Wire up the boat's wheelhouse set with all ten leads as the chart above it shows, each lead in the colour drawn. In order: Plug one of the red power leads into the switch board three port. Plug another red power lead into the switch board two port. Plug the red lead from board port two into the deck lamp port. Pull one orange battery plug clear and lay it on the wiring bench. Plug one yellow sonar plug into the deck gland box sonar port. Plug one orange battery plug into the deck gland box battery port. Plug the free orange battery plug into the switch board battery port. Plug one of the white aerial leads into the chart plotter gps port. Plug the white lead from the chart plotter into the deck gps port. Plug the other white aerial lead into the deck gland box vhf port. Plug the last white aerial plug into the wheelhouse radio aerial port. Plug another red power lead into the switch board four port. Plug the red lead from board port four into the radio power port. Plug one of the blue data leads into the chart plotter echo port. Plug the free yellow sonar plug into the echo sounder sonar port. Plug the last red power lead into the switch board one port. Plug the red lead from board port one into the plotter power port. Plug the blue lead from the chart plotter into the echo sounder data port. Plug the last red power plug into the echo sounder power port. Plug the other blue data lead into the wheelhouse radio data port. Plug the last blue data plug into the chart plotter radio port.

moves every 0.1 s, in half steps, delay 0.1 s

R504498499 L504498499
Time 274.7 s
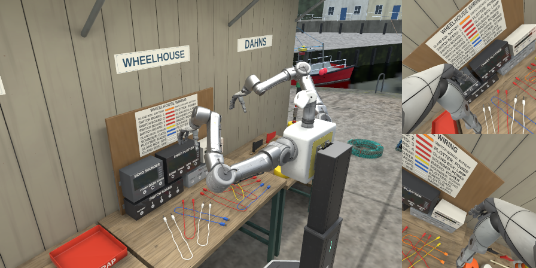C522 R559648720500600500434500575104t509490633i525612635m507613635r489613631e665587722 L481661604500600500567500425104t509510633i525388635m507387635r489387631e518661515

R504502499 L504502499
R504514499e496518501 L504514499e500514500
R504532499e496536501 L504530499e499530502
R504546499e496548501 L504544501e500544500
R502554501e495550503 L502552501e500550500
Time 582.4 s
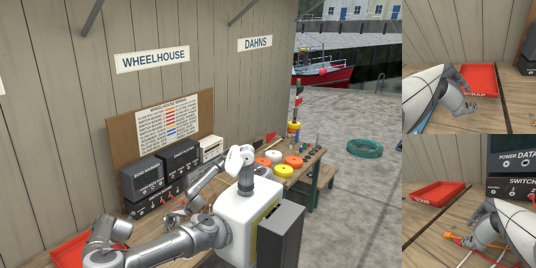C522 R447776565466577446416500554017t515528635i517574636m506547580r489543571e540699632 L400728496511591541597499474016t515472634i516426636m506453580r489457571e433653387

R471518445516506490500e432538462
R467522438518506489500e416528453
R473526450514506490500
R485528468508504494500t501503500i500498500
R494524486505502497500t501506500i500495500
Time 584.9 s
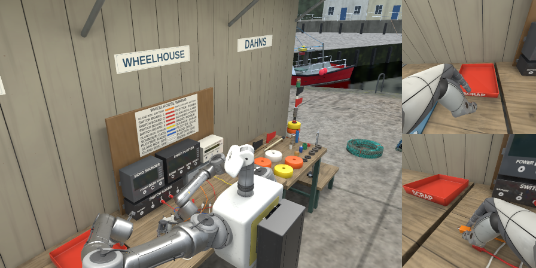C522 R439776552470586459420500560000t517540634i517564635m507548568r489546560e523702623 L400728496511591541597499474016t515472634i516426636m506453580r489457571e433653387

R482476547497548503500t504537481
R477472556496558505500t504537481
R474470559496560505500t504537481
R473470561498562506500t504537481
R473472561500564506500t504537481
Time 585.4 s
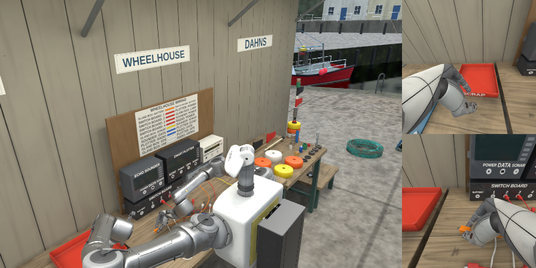C522 R431769568450584478460501592000t517540634i517564635m507548568r489547560e520706620 L400728496511591541597499474016t515472634i516426636m506453580r489457571e433653387

R472476558500564506500t504537481e457504468
R472492556500562506500t504537481e445484462
R470510558500562506500t504537481e433472452
R469520560502564507500t504537481e429468445
R469526560502564507500t504537481e428472436
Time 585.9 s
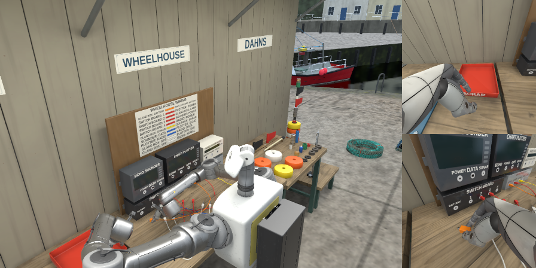C522 R423768583441581505510501599000t517540634i517564635m507548568r489547560e510704613 L400728496511591541597500474016t515472634i516426636m506453580r489457571e433653387

R469526560505562506500t504537481e428476428
R467526559505562506500t504537481e434490421
R466524557503556505500t504537481e443510420
R465526552503546503500t503537481e457530422
R471526541501526502500t503537481
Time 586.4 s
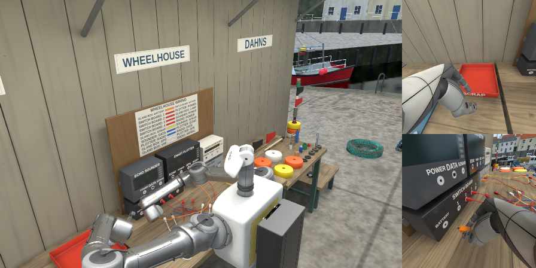C522 R414776599449577538560500580000t517540634i517564635m507548568r489547560e494700595 L400728496511591541597500474016t515472634i516426636m506453580r489457571e433653387

R479522529502510501500t503537481
R490510518t503537481
Rt503537481
Rt503537481
R502498499t503537481
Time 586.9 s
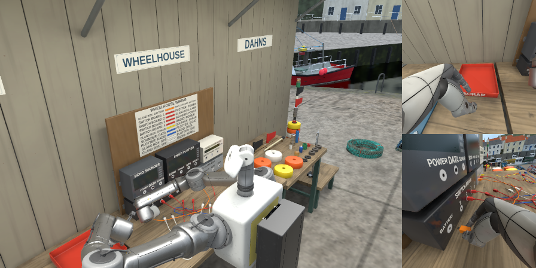C522 R410780605452577543566499575000t517540634i517564635m507548568r489547560e490705587 L400728496511591541597500474016t515472634i516426636m506453580r489457571e433653387

R500498500t503537481
R493498504496500499500t503537481
R487498509495502496500t503536481
R484498512495502494500t503536481
R484498512497500495500t503537481
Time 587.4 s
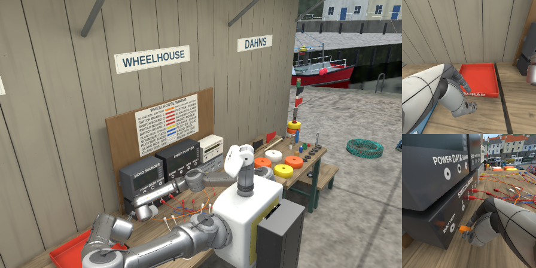C522 R407780606454579541567500574000t517540633i517564635m507548568r489547560e489705585 L400728496511591541597499474016t515472634i516426636m506453580r489457571e433653387

R488498511499500498500t503536481
R493498510t503536481
R495496509t503536481
R496496505t503536481
Rt503536481i508462478
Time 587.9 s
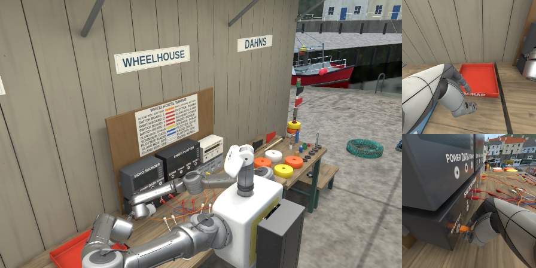C522 R404780609456580541567499574000t517540633i517564635m507548568r489547560e486706579 L400728496511591541597500474016t515472634i516426636m506453580r489457571e433653387

R501498502t503536481
Rt503536481
Rt503536481
Rt503536481
Rt502536481
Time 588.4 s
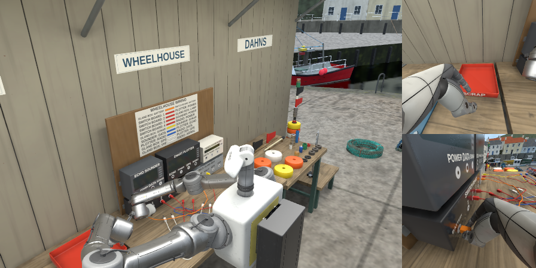C522 R404780609456580541567499574000t517540633i517564635m507548568r489547560e486706579 L400728496511591541597499474016t515472634i516426636m506453580r489457571e433653388

Rt502536481
Rt502536481
Rt502536481
Rt502536481
R502498501t502536481
R499498504t502536481
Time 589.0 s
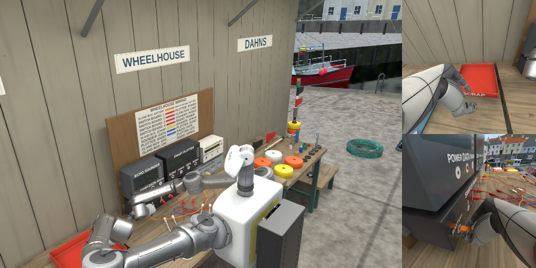C522 R404780609456580541567499574000t517540633i517564635m507548568r489547560e486706579 L400728496511591541597499474016t515472634i516426636m506453580r489457571e433653387

R496498507t502536481
R493498508t502536481
R493500508t502536481
R496498505t502536481
Rt502535482
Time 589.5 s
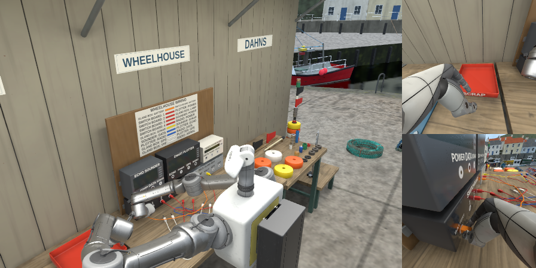C522 R403780610456580541567499574000t517540633i517564635m507548568r489547560e485706576 L400728495511591541597500474016t515472634i516426636m506453580r489457571e433653388

Rt502535482
Rt502535482
Rt502535482
Rt502535482
Rt500521492i504477491
R499498504t500502499i500498499
R501498502t500499500i500501500
hold
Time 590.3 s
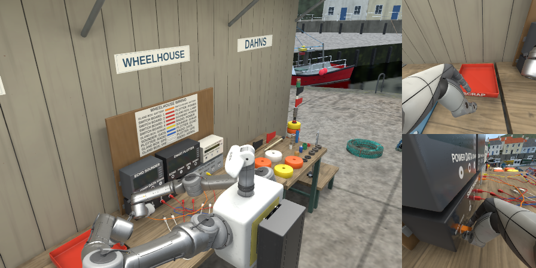C522 R402780610456580541567499574003t517539633i517567635m507548568r489547560e485706576 L400728496511591541597499474016t515472634i516426636m506453580r489457571e432653388

Rt500499500i500499500
R504498499i500500499
R507492496t499496500i500503500
R511482493t498490500i500508499m500499505r500498505
R518470489i500509500r500497507
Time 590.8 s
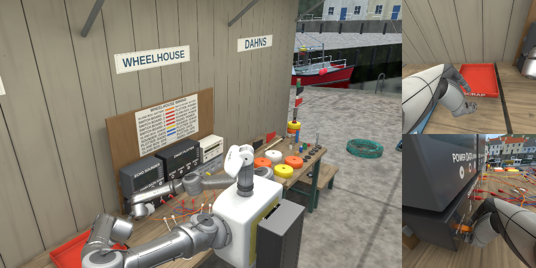C522 R403779610456580541567499574009t516534633i517570635m507548569r489547561e486705578 L400728496511591541597499474016t515472634i516426636m506453580r489457571e433653387

R527462481i500505500m500499508r500497507
R540456472500502500500t500498501i500500501m499500507r500499506
R554456460500504500500i500497501m499500506r500499504
R570464455500514500500m500500502r500500503
R587484454499532502500m500500502e500482508
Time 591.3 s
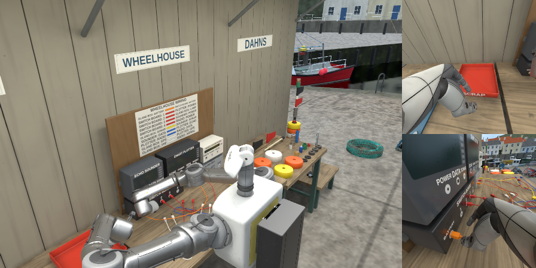C522 R414769602457579543570500572016t515528634i517574636m507547578r489543570e490698590 L400728496512591541597499474016t515472634i516426636m506453580r489457571e433653387

R596504458501548502500e491484489
R599522463504554501500e489496480
R593534468504552501500e490508478
R579536474502544501500e488512478
R556528482500532500500e489506480
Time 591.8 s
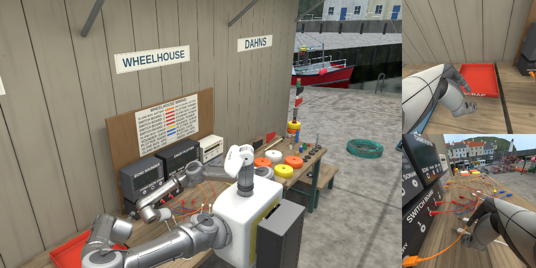C522 R436773594474577558592501540016t515528634i517573636m507547580r489544571e489696589 L400728496512591541597499474016t515472634i516426636m506453580r489457571e433653387

R530512492501518498500e494504486
Re497506491
hold
hold
hold
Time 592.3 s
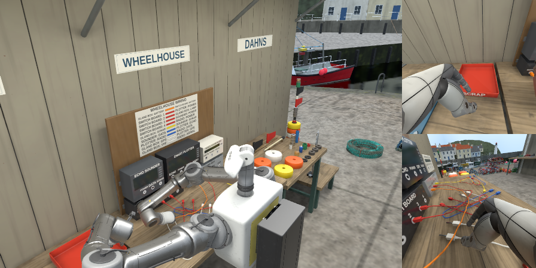C522 R442776592481577561595500530016t515528634i517573636m507547580r489544571e488696587 L400728496511591541597499474016t515472634i516426636m506453580r489457571e433653388

hold
R503498497
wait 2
R504498501
hold
R503498503498500501500t500502500i499497500
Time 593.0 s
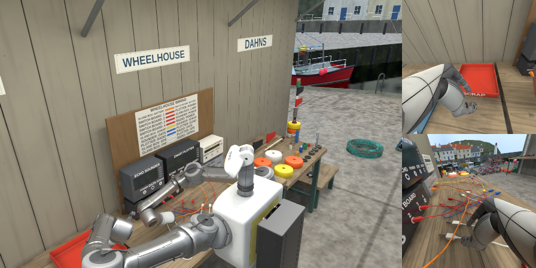C522 R442776592481577561595500530016t515528634i517573636m507547580r489544571e488696587 L400728496511591541597499474016t515472634i516426636m506453580r489457571e433653388

R497500518486498498500t500505499i500494499
R488502538473496492500t500501500i499498500
R482504559460496488500t500501500
R478508571452494485500i500501500
R479514569455494484500
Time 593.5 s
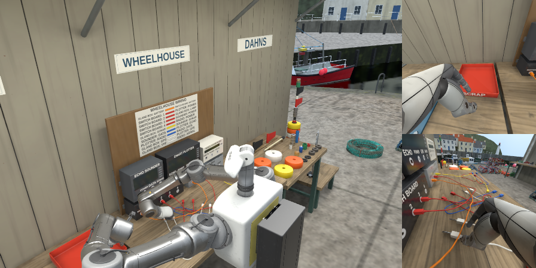C522 R438778602487592538595500532012t515531634i516571636m507547580r489544571e492696594 L400728496511591541597499474016t515472634i516426636m506453580r489457571e433653388

R484522554462494486500
R492528527477496493500
R502532507t501502500i500498500
R506528495t501505500i500495500
R506520495t501505500i500495500
